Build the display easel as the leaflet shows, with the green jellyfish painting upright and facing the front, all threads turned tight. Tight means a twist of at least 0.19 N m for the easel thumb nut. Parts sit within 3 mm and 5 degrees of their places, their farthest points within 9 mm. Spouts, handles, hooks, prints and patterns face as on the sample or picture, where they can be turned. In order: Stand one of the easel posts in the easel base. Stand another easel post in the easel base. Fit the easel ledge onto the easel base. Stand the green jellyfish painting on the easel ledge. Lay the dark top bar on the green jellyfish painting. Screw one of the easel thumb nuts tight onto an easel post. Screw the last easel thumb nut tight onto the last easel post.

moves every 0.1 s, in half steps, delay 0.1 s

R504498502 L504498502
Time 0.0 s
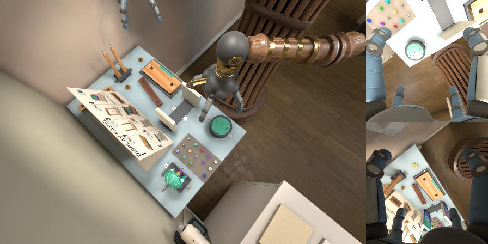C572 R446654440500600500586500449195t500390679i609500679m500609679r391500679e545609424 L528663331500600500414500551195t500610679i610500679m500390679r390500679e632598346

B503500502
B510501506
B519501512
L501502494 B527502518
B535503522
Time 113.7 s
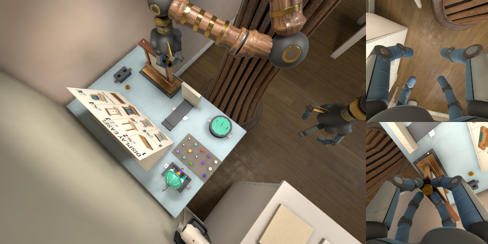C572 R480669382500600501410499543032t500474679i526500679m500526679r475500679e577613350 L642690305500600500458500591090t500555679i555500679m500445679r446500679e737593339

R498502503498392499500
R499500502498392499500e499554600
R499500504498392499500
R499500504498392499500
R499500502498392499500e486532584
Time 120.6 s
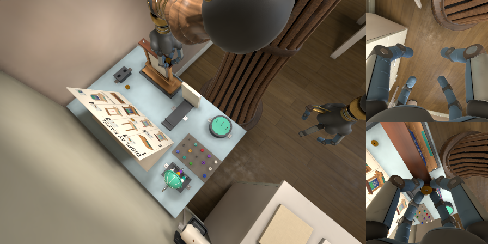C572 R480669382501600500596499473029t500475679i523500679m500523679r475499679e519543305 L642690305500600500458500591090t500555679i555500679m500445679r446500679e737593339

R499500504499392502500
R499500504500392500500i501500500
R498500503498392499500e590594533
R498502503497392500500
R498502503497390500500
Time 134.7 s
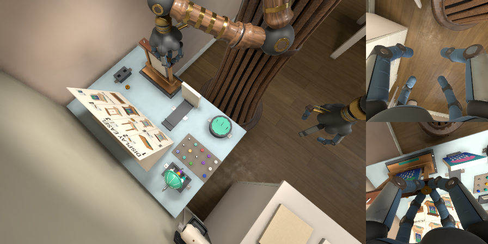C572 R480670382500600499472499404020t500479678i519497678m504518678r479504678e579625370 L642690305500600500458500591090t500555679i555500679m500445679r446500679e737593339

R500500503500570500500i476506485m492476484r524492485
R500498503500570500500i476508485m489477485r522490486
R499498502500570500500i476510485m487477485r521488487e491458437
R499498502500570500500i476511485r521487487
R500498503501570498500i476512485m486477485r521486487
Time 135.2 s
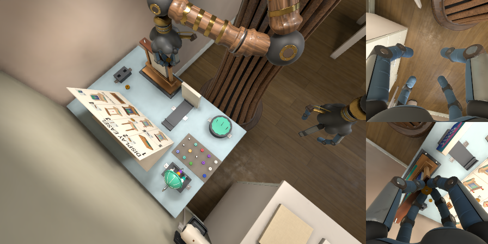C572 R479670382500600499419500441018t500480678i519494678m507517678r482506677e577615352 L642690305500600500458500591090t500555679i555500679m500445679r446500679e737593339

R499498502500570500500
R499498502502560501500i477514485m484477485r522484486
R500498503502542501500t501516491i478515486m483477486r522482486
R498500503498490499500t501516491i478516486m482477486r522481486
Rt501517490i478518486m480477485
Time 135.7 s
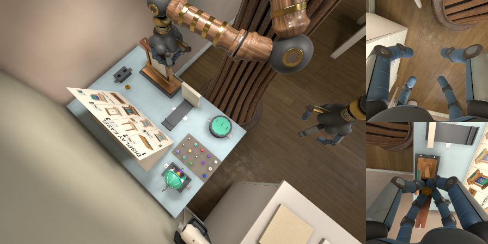C572 R480670382500600500401500484017t500480678i517494677m508517677r482506677e572603337 L642690305500600500458500591090t500555679i555500679m500445679r446500679e737593339

Rt501517490i479518486
R500500503t501517490i479518486m481477485
Rt501517490
R499500502500508500500t502517490m481477485r523482485
R499500504500526500500t502517490
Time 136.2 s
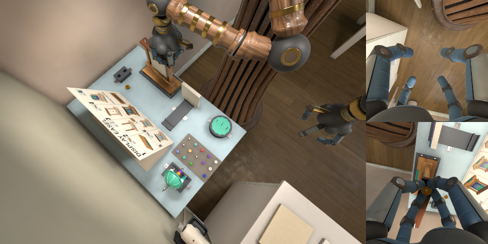C572 R479670382501600499403500474018t500480678i518496677m506517678r481505677e573606340 L642690305500600500458500591090t500555679i555500679m500445679r446500679e737593339

R499500504499540502500t502517490
R498500503500530500500t502517490
Rt502517490
R499500504t502517490
Rt502517490i480518487
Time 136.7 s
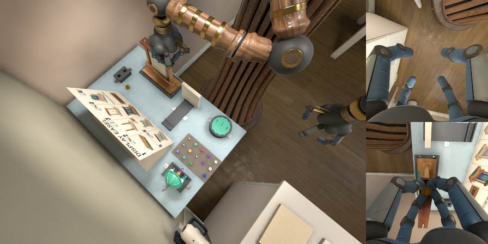C572 R479670382500600499400500492017t500480678i517495677m506517678r480506678e570602335 L642690305500600500458500591090t500555679i555500679m500445679r446500679e737593339

Rt501512493i485512491m492482489r519492489
R499498504t500504498i496504498m496495498r505496498
Rt500499500i501500500m500501500r500499500
Rt500498500i502501500m498501500r498498500
Rt500498500i502501500m498502500r498498500
Rt500498500i502502500m498502500r497498500
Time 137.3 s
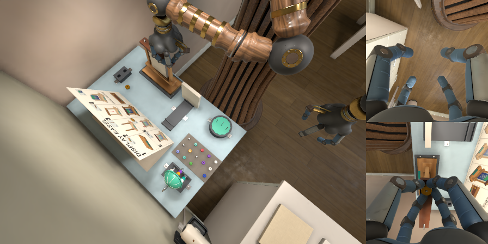C572 R479670382500600499400500493021t500478678i518494677m508519678r479508678e570602335 L642690305500600500458500591090t500555679i555500679m500445679r446500679e737593339

Rt500494500i508503500m497509500r493497500
Rt500491500i513505501m495514500r490495501
R499494502m495511501r492495501
R497476500t500496501i507503502m496506501r495496501
R487462501500496500500i502501501
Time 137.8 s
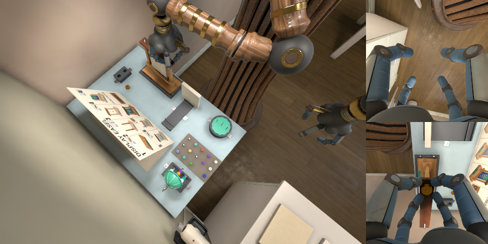C572 R479669382500600499400500494041t500469678i530499678m503530678r470503678e570601335 L642690305500600500458500591090t500555679i555500679m500445679r446500679e737593339

R456464495500482500500e459520502
R423480491500466500500m499500500r500499500e424522492
R395508488500456500500e408536505
R385532488499450502500e409546523
R390552492499446502500e414534519
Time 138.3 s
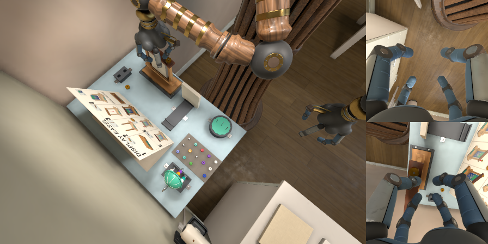C572 R465663380501600500404500472044t500468679i532500679m500532679r468500679e556607334 L642690305500600500458500591090t500555679i555500679m500445679r446500679e737593339

R396566496499444502500e423538531
R404576502498442503500e436554555
R411582510498442503500e445560569
R415588512498444503500e447554573
R416592513498446503500e447546573
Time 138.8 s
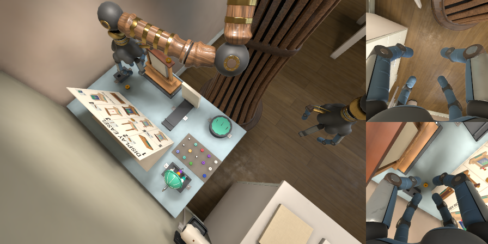C572 R437681379502600500432501427044t500468679i532500679m500532679r468500679e534620347 L642690305500600500458500591090t500555679i555500679m500445679r446500679e737593340

R419596513498448503500e446538567
R425596512498454503500e448530561
R439592510498464506500e458528561
R455582507498474506500e471520550
R476564505496484505500
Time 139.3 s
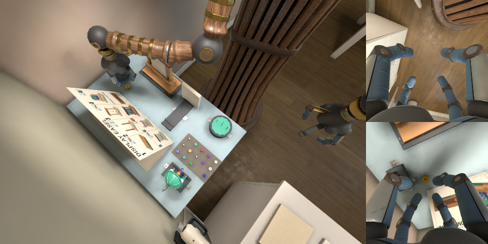C572 R416707382502600501470501404044t500468679i532500679m500532679r468500679e518630365 L642690305500600500458500591090t500555679i555500679m500445679r446500679e737593339

R492544501
R497524500
hold
hold
hold
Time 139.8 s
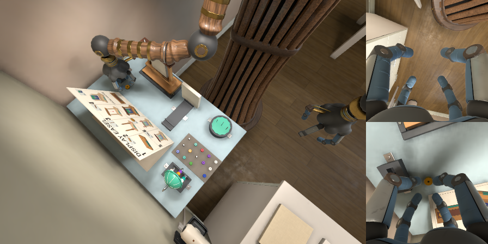C572 R413717382500600500477500403044t500468679i532500679m500532679r468500679e515631369 L642690305500600500458500591090t500555679i555500679m500445679r446500679e737593339

R502500501500500500500
R502502501
R501516498500498500500
R502530497500496500500
R502536497
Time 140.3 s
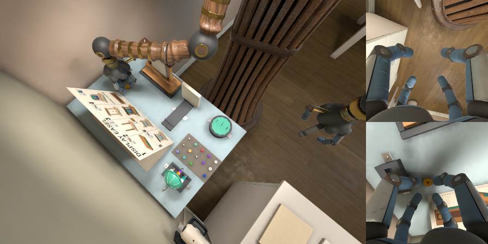C572 R413720382500600500478500402044t500468679i532500679m500532679r468500679e515632370 L642690305500600500458500591090t500555679i555500679m500445679r446500679e737593339

R502536497
R501532498500500500500e493498500
R499526502e492498497
R500514503
hold
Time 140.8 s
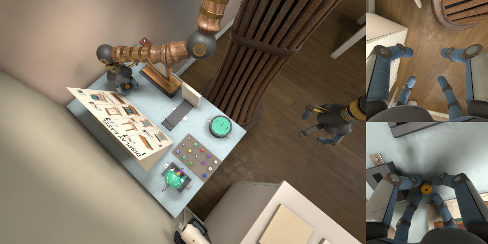C572 R413729381500600500479500402044t500468679i532500679m500532679r468500679e513632371 L642690305500600500458500591090t500555679i555500679m500445679r446500679e737593339

hold
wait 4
Rt500504500i497500500m500497500r503500500
R502498501t500505500i495500500m500496500r505500500
Rt500505500m500496500
Rt500505500i495500500m500495500r505500500
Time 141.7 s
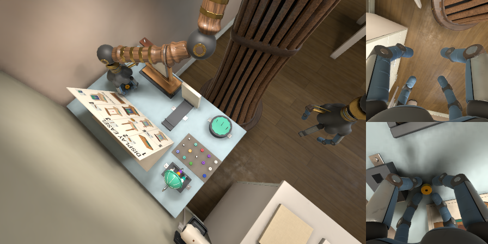C572 R414729381500600500479500402037t500472679i529500679m500529679r471500679e514632371 L642690305500600500458500591090t500555679i555500679m500445679r446500679e737593339

Rt500505500i495500500m500496500r505500500
Rt500505500i495500500m500495500r505500500
Rt500506500i494500500m500495500r505500500
Rt500506500i494500500m500495500r505500500
Rt500500499i494500500m500495500r500499500
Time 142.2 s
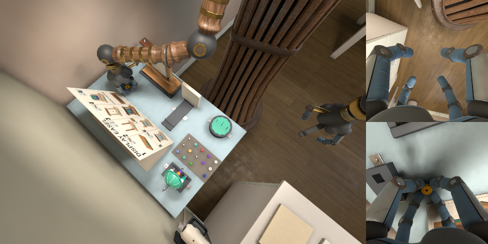C572 R414729381500600500479500402025t500479679i523500679m500523679r477500679e514632371 L642690305500600500458500591090t500555679i555500679m500445679r446500679e737593339

Rt500503499i498500499m500498499r503499499
Rt500507497i493500496m500493496r509499496
Rt500511495i489501493m500489493r514500493
Rt500509495m500489494
Ri491500495r512500494
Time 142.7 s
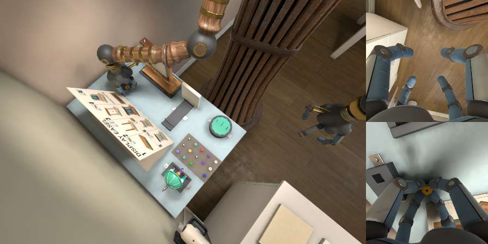C572 R414729381500600500479500402021t500481680i519500679m500522679r478500679e514632371 L642690305500600500458500591090t500555679i555500679m500445679r446500679e737593339

hold
Ri491499496m501489495
hold
L500498503
R500488503e498486499 L500486503e498488499
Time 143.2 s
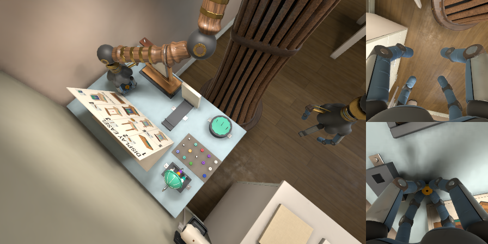C572 R414729381500600500479500402021t500481679i519500679m500522679r478500679e514632371 L642690305500600500458500591090t500555679i555500679m500445679r446500679e737593339

R500470503e498470499 L500470503e498472499
R500458500e498458499 L500460503e498460496
R500458503e498456499 L500458503e497460498
R500466503i491498495r512501494e498464499 L500466500e497466498
Re498480499 L500482500e497484498
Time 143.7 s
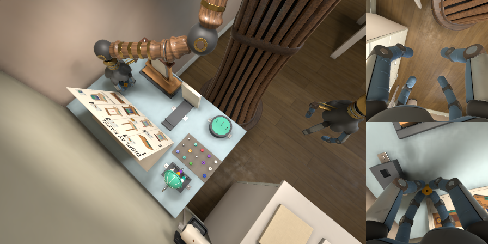C572 R414721381500600500479500402021t500481679i519500679m500522679r478500679e514624371 L642682306500600500458500591090t500555679i555500679m500445679r446500679e737585339

R500496500
hold
L500498503
hold
R500498503
